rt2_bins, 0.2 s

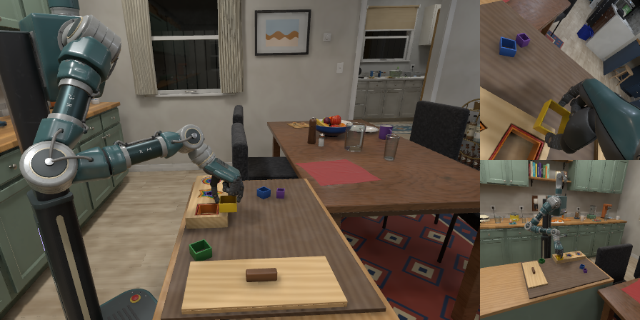R 287 -403 98, 0 -1 -100, 73 -68 1, 32, tips 15 13 124, 15 76 125, 7 43 64, -9 41 57, -21 40 52. Base. Camera -205 -971 492, 65 68 -34, 72 -70 -2

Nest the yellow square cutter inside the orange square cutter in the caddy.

0 111 156 128 128 128 129 210 128 128 128 128 128 128 128 128 127 128 129 127 128 129 127 128 128 128
